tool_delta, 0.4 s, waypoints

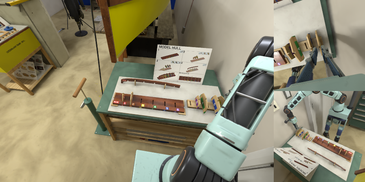R 601 627 443, 0 100 0, 99 0 -15, 18. Base. Head 9 52. Camera 772, 0 78 62, 100 0 0

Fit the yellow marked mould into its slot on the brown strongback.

R501500546499500500500 B500500500 E500500
